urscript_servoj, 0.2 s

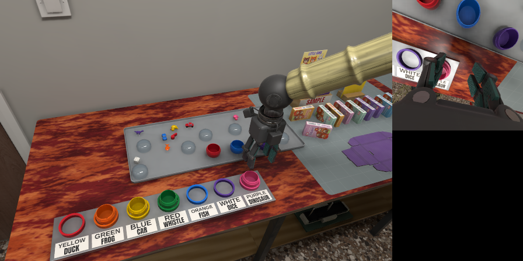R joints 139 35 28 115 -60 -53 48, 665 -239 78, -1 -1 -100, 0 -100 1, 61. Torso joints 506. Camera 238 147 647, 70 -29 -66, -35 -94 3
servoj([2.4343, 0.6129, 0.4833, 2.0125, -1.0425, -0.9336, 0.8321])
rq_move(117)
set_torso([0.506])

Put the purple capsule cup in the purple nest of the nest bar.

servoj([2.4017, 0.6495, 0.4780, 1.9112, -1.0366, -0.9787, 0.7314])
